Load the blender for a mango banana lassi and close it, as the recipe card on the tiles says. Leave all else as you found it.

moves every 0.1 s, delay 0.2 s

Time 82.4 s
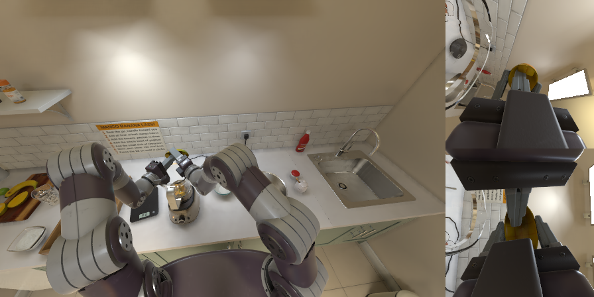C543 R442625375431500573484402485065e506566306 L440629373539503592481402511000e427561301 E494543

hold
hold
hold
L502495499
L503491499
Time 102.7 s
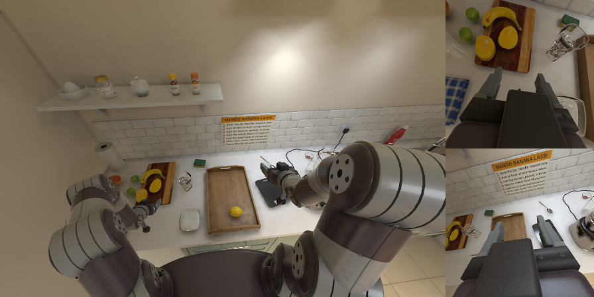C543 R553625359491547588599500510071e548538276 L399701353491567573599500512072e411593304 E494543

B500517500
B500512500
B500507500
hold
hold
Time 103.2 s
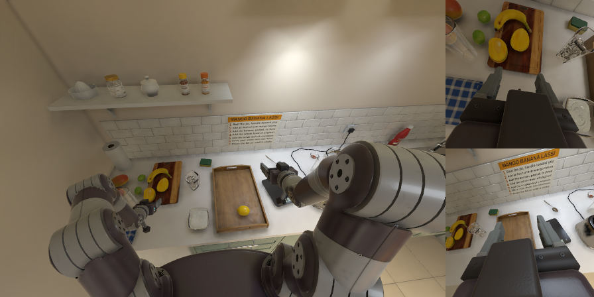C543 R553625359491547588599500510071e549538276 L400701354491567573599500512072e411593304 E494543

hold
hold
hold
L499500503
L497504520
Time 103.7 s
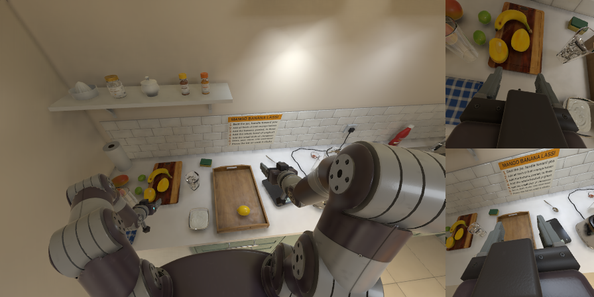C543 R552625359491547588599500510071e547538276 L399701353491567573599500512072e409593304 E494543

L496508539499501500500
L496510547
L495510549499501500500
L494509549499501500500
L494509547
